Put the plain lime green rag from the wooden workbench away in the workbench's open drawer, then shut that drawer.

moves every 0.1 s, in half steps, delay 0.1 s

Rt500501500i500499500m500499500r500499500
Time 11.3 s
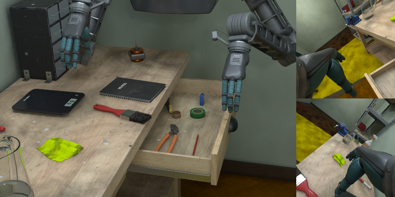C526 R443637596499600500471500404096t515488623i521606624m504606625r487607622e430658672 L555661563500600500529500596096t515512623i521394624m504394625r487393622e620654642

R497504490500502500500t500512501i500488501m500488500r500488500
R493512478500504500500t500511501i500486501
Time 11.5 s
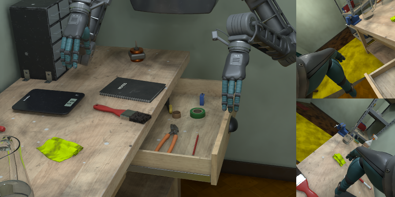C526 R443637596499600500471500404096t515491624i521601625m504603625r487603622e430658672 L555661563500600500529500596096t515512623i521394624m504394625r487393622e620654642

R487524459500508500500t500514501i500487501m500488500r500489500
R481534440500512500500t500513500i500489500m500488500r500488500
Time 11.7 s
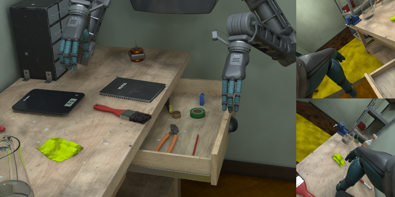C526 R442639592500600500468500405078t515500624i521591626m504594625r488595622e430658671 L555661563500600500529500596096t515512623i521394624m504394625r487393622e620654642

R477540425500516500500t500505500i500496500m500489500r500489500
R475544418498518499500t500505500i500497500m500495500r500495500
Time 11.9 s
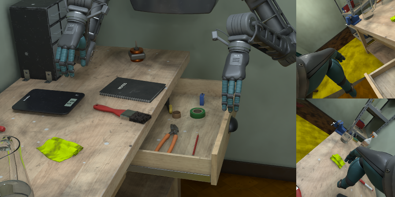C526 R439644584500600500462500407064t515507624i521586626m504586625r488586622e431657669 L555661563500600500529500596096t515512623i521394624m504394625r487393622e620654642

R474548415498518499500t500502500m500501500r500497500
R474548415500518500500t500512500i500494500m500499500r500499500e504484466
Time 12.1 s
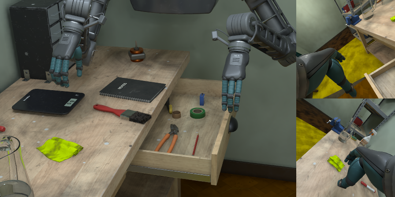C526 R436649574500600500456500410063t515508624i521586626m504585625r488585622e432656666 L555661563500600500529500596096t515512623i521394624m504394625r487393622e620654642

R476548417499518502500t500502500i500498500m500498500e487476466
R475554421497518500500t501511499i500494499m500494499e490478469
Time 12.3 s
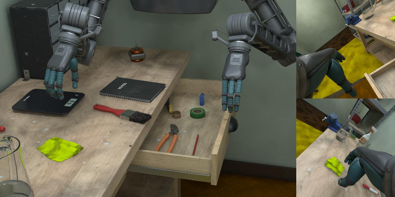C526 R434654565500600501450501413055t515514625i521582626m504585625r488584622e431653662 L555661563500600500529500596096t515512623i521394624m504394625r487393622e620654642

R478564431498518499500t500496500i500501500m500499500e500484476
R484576440498514499500e494484481
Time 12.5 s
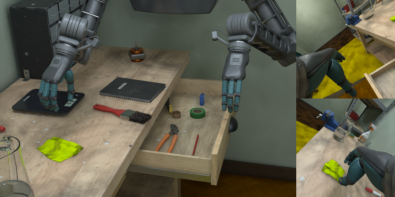C526 R431661558500600501445501417050t516517624i521581625m504582625r488584622e431651658 L555661563500600500529500596096t515512623i521394624m504394625r487393622e620654642

R486582454497510500500e493490493
R488584469
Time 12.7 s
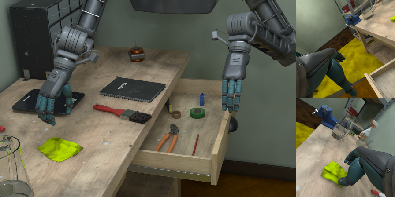C526 R429670552500600500441500419057t515511625i521583626m504583625r488584622e430650657 L555661563500600500529500596096t515512623i521394624m504394625r487393622e620654642

R494574484
R499556494
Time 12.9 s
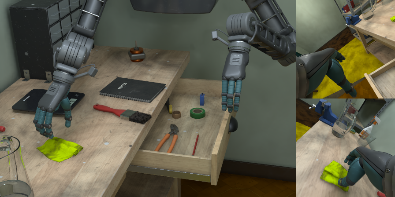C526 R429678550500600500441500419058t515510625i521583626m504583625r488584622e431651658 L555661563500600500529500596096t515512623i521394624m504394625r487393622e620654643

R501532498500500500500
R500512500
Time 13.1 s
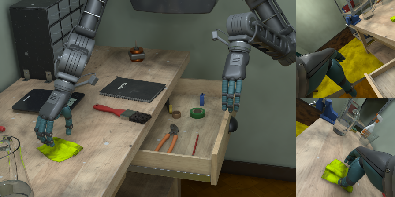C526 R429682550500600500441500419058t515510625i521583626m504583625r488584622e432651658 L555661563500600500529500596096t515512623i521394624m504394625r487393622e620654643

hold
hold
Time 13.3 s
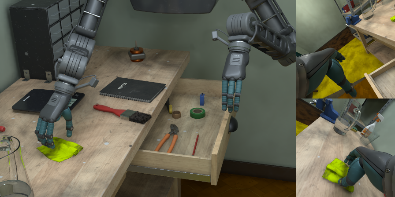C526 R429682550500600500441500419058t515510625i521583626m504583625r488584622e432651658 L555661563500600500529500596096t515512623i521394624m504394625r487393622e620654643

hold
R500504500
R500508500
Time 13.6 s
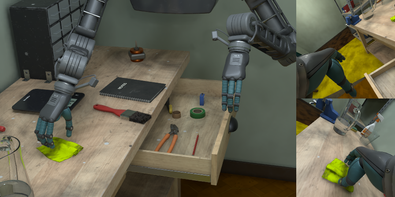C526 R429682550500600500441500419058t515510625i521583626m504583625r488584622e432652658 L555661563500600500529500596096t515512623i521394624m504394625r487393622e620654643

R500510500
R500510500
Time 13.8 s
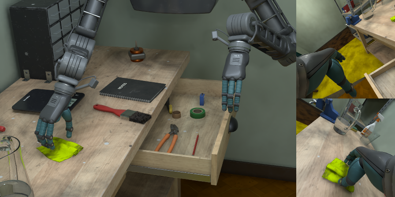C526 R429684550500600500441500419058t515510625i521583626m504583625r488584622e432652659 L555661563500600500529500596096t515512623i521394624m504394625r487393622e620654643

R500510500
R500512500
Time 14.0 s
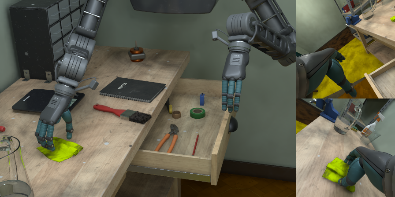C526 R429685550500600500441500419058t515510625i521583626m504583625r488584622e432652659 L555661563500600500529500596096t515512623i521394624m504394625r487393622e620654643

R500512500
R500510500
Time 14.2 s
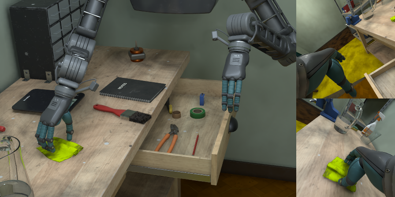C526 R429686550500600500441500419058t515510625i521583626m504583625r488584622e432652659 L555661563500600500529500596096t515512623i521394624m504394625r487393622e620654643

R500510500
R500510500
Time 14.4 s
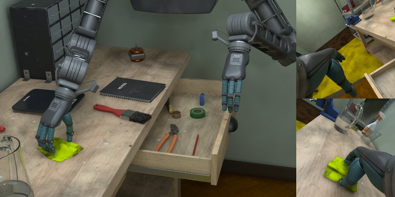C526 R429687550500600500441500419058t515510625i521583626m504583625r488584622e432652659 L555661563500600500529500596096t515512623i521394624m504394625r487393622e620654643

R500510500
R500512500
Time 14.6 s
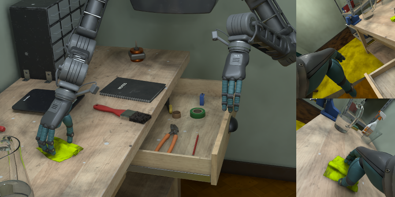C526 R429688550500600500441500419058t515510625i521583626m504583625r488584622e432652659 L555661563500600500529500596096t515512623i521394624m504394625r487393622e620654643

R500512500
R500510500
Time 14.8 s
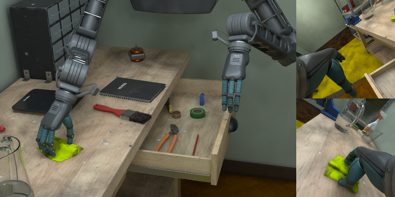C526 R429689550500600500441500419058t515510625i521583626m504583625r488584622e433653659 L555661563500600500529500596096t515512623i521394624m504394625r487393622e620654643

R500500500
hold
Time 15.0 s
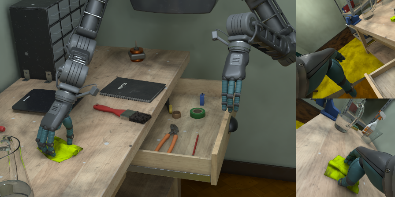C526 R429689550500600500441500419058t515510625i521583626m504583625r488584622e433653659 L555661563500600500529500596096t515512623i521394624m504394625r487393622e620654643

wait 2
Rm500501500
hold
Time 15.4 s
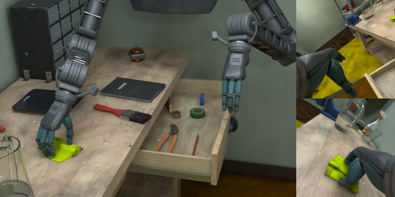C526 R429689550500600500441500419058t515510625i521583626m504583625r488584622e433653659 L555661563500600500529500596096t515512623i521394624m504394625r487393622e620654643

Rt500502500i500498500m500498500r500498500
R502500501t500512500i500489500m500488500r500488500
hold
Rt500511500i500488500m500488500r500488500
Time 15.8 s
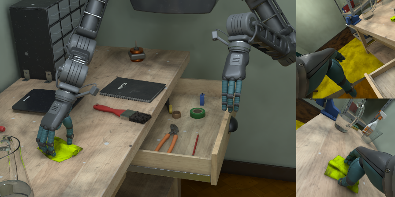C526 R429689550500600500441500419046t515516625i521577626m504576625r488577622e433653659 L555661563500600500529500596096t515512623i521394624m504394625r487393622e620654643

Rt500511500i500487500m500488500r500488500
Rt500510500i500493500m500495500r500495500
